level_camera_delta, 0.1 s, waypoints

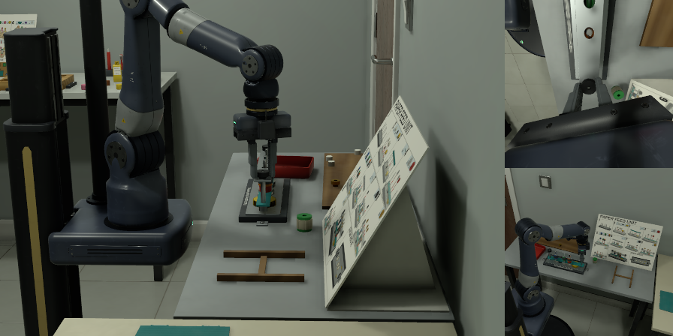R 12 467 1670, 0 100 -1, 97 0 23, 26. Base. Camera 570, -1 27 96, 100 2 0

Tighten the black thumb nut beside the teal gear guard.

R500499500500507500474 B500500500
